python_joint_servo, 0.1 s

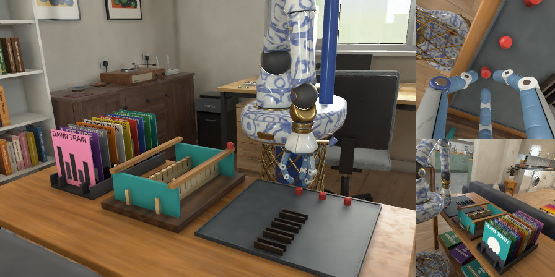R joints -34 38 3 134 -18 8 54, 315 188 58, 1 -1 -100, 100 1 1, 30, tips 0 -24 146, 20 11 147, -20 11 147. Torso joints 541. Base. Camera 1284 512 502, -79 -53 -30, -54 84 -4
arm.servo_j([-0.589, 0.663, 0.057, 2.339, -0.310, 0.148, 0.935])
arm.gripper.move(0.030)
arm.move_thumb(0.000, -0.024, 0.146)
arm.move_index(0.020, 0.011, 0.147)
arm.move_middle(-0.020, 0.011, 0.147)
torso.move(0.541)
base.move(0.000, 0.000, 0.000)

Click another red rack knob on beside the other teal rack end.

arm.servo_j([-0.576, 0.665, 0.066, 2.338, -0.310, 0.143, 0.929])
arm.move_index(0.020, 0.011, 0.146)
